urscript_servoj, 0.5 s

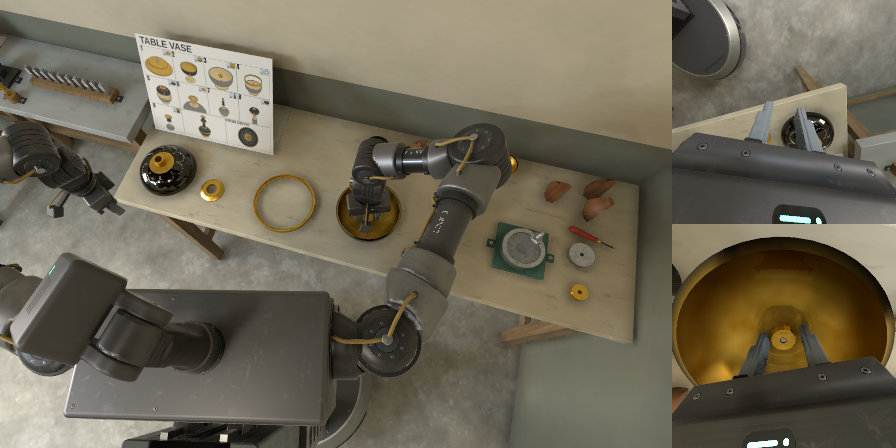R joints 91 33 -121 113 -62 -10 -20, 444 -246 44, 0 0 -100, -12 99 0, 43. L joints 114 62 -121 122 -77 5 102, 417 415 182, 0 0 -100, 71 71 0, 31. Torso joints 745. Base. Camera 22 -217 1098, 35 5 -93, 2 -100 -5
servoj([1.5941, 0.5788, -2.1054, 1.9762, -1.0819, -0.1771, -0.3445]) # right
rq_move(156) # right
servoj([1.9938, 1.0826, -2.1075, 2.1256, -1.3353, 0.0799, 1.7849]) # left
rq_move(184) # left
set_torso([0.745])
set_base([0.000, 0.000, 0.0000])

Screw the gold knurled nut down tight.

servoj([1.6369, 0.5569, -2.1821, 1.9859, -1.0185, -0.1720, -1.4310]) # right
servoj([1.9915, 1.0828, -2.1081, 2.1249, -1.3335, 0.0778, 1.7843]) # left
set_torso([0.746])
set_base([0.000, 0.000, -0.0002])
